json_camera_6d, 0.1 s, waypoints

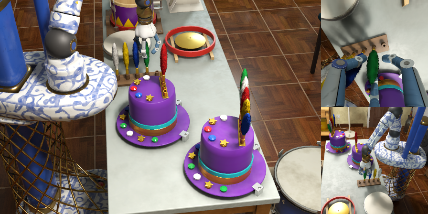R -59 -234 2032, 2 77 64, 77 40 -50, 41, tips 0 -29 146, 25 14 146, -25 14 146. Base. Camera 1260, -2 -77 -64
{"arm": {"position": [-0.059, -0.234, 2.032], "rotation": [0.639, -0.502, 0.582, 0.768, 0.395, -0.503], "gripper": 0.041, "thumb": [0.000, -0.029, 0.146], "index": [0.025, 0.014, 0.146], "middle": [-0.025, 0.014, 0.146]}, "base": [0.000, 0.000, 0.000]}

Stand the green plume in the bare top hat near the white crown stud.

{"arm": {"position": [-0.059, -0.234, 2.033], "rotation": [0.637, -0.506, 0.581, 0.770, 0.394, -0.501], "gripper": 0.041, "thumb": [0.000, -0.028, 0.146], "index": [0.025, 0.015, 0.146], "middle": [-0.025, 0.014, 0.146]}, "base": [0.000, 0.000, -0.001]}
